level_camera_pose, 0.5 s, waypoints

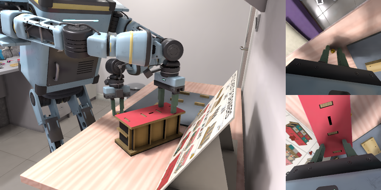R 98 309 756, 0 100 0, -59 0 81, 57. L -101 412 922, 6 99 -14, 92 0 38, 25. Base. Camera 426, 1 33 94, 100 -3 0
R524577439500600500441500581057 L475603481506599486592500538025 B500500500

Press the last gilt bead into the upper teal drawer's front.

R524578439500600500441500581057 L475603481506599486592500539000
